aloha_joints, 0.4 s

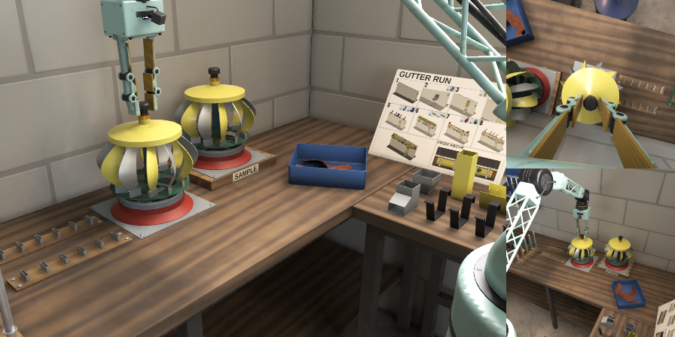R joints 3 46 73 0 61 -9, 960 -42 1065, 0 0 -100, -11 99 0, 43. Torso joints 149. Base. Camera -42 624 1371, 64 -67 -38, -73 -69 -1
[0.044, 0.804, 1.280, -0.002, 1.058, -0.157, 0.24, 0.149, 0.000, 0.000, 0.000]

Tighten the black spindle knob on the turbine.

[0.045, 0.803, 1.281, -0.001, 1.057, -0.838, 0.24, 0.149, 0.000, 0.000, 0.000]
